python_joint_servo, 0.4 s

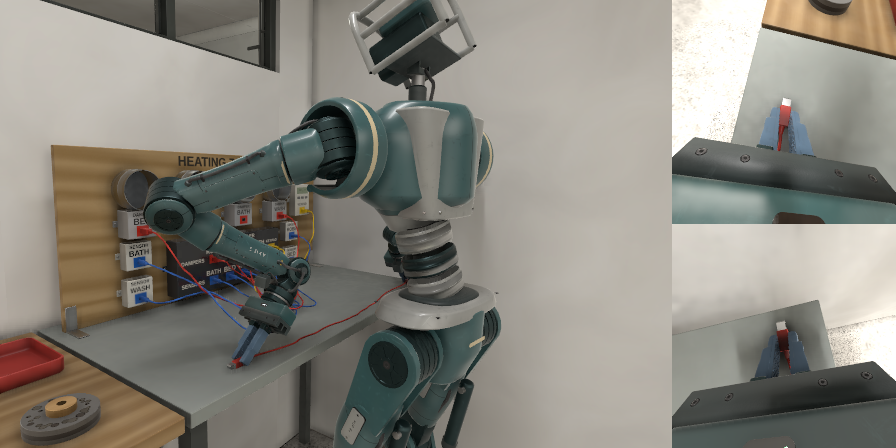R joints 76 67 -124 113 -142 79 -31, 335 -438 816, 11 -56 -82, -98 -18 -1, 14. L joints 65 45 -128 126 -128 105 18, 192 326 816, -10 70 -71, 99 14 0, 14. Torso joints 452. Base. Camera -494 762 1188, 70 -70 -13, -71 -71 2
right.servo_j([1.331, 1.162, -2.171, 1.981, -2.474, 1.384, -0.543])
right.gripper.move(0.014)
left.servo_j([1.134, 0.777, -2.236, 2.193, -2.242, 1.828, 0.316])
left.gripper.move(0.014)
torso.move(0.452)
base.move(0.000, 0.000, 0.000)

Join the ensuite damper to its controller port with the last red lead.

right.servo_j([1.431, 1.192, -2.132, 2.158, -2.458, 1.515, -0.652])
right.gripper.move(0.000)
left.servo_j([1.229, 0.760, -2.201, 2.337, -2.182, 1.949, 0.289])
left.gripper.move(0.000)
